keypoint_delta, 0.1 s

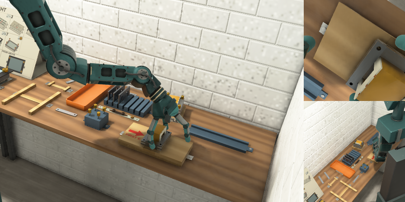R 130 733 971, 25 96 -11, -88 27 39, 129, tips 0 -71 153, 63 37 152, -65 37 152. Base. Camera 794, 5 52 85, 100 -9 0

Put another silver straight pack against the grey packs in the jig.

R500500500496502502504499498t500500500i498499501m503498501 B500500500
